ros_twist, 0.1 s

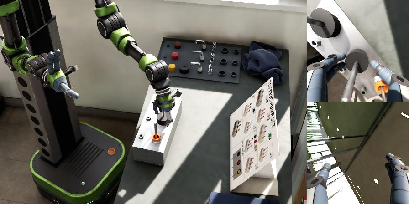R 491 -375 628, 68 -24 69, -65 24 72, 126, tips 0 -75 146, 12 74 147, -12 74 147. L 606 10 138, -10 6 -99, 87 -48 -12, 58, tips 0 38 145, 12 -37 147, -12 -37 147. Base. Camera 1312 -1075 1551, -40 58 -71, 84 55 -3

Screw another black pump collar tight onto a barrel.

right_twist: {linear: {x: 0.000, y: 0.000, z: 0.000}, angular: {x: 0.00, y: 0.00, z: 0.00}}
right_gripper: {position: 0.126}
right_thumb: {thumb_x: 0.000, thumb_y: 0.000, thumb_z: 0.000}
right_index: {index_x: 0.000, index_y: 0.000, index_z: 0.000}
right_middle: {middle_x: 0.000, middle_y: 0.000, middle_z: 0.000}
left_twist: {linear: {x: 0.000, y: 0.000, z: 0.000}, angular: {x: 0.00, y: 0.00, z: 0.00}}
left_gripper: {position: 0.053}
left_thumb: {thumb_x: 0.000, thumb_y: -0.036, thumb_z: -0.001}
left_index: {index_x: 0.000, index_y: 0.048, index_z: -0.001}
left_middle: {middle_x: 0.000, middle_y: 0.048, middle_z: -0.001}
cmd_vel: {linear: {x: 0.000, y: 0.000}, angular: {z: 0.00}}
